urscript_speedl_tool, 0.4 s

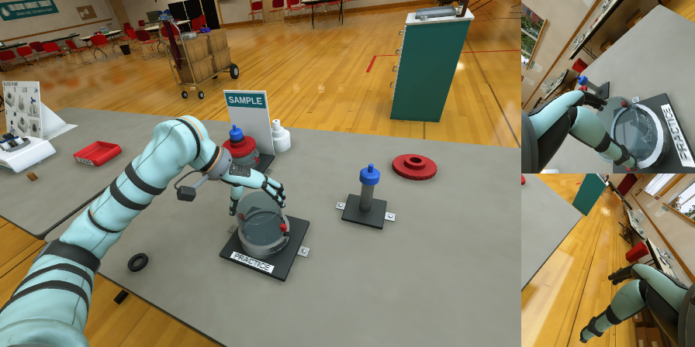R 559 272 -37, 0 100 0, 76 0 65, 81, tips 13 -10 103, 18 89 104, 3 90 105. L -62 360 364, 2 100 3, -100 2 -8, 81, tips 13 12 103, 18 -92 103, 3 -91 104. Base. Head 35 25. Camera 1270, -9 60 80, 99 15 0

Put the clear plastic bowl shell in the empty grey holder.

speedl(in_tool([0.000, 0.000, 0.000, 0.00, 0.00, 0.00]), a=5) # right
rq_move(0) # right
set_thumb([0.000, 0.000, 0.000]) # right
set_index([0.000, 0.000, 0.000]) # right
set_middle([0.000, 0.000, 0.000]) # right
speedl(in_tool([0.002, -0.009, 0.023, -0.07, -0.01, 0.00]), a=5) # left
rq_move(18) # left
set_thumb([0.000, -0.033, -0.010]) # left
set_index([0.000, 0.019, 0.000]) # left
set_middle([0.000, 0.010, 0.000]) # left
set_base([0.000, 0.000, 0.000])
set_head([0.00, 0.00])
